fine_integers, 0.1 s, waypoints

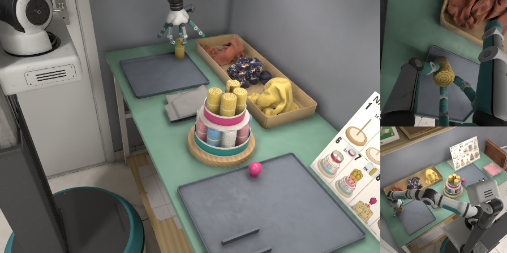R 670 394 876, 8 -5 -99, -53 -85 0, 42, tips 0 -28 145, 107 -35 135, 17 24 145, -17 24 146, -104 -34 137. Base. Camera 91 -933 1574, 34 69 -65, 91 -42 3
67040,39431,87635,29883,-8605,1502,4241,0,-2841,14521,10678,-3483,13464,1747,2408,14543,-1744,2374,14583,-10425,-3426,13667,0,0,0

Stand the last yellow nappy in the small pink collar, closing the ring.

67041,39280,88263,29879,-8630,1510,2815,0,-2404,14362,10195,-3352,13829,1536,2122,14428,-1475,1945,14425,-10206,-3309,13828,30,24,1
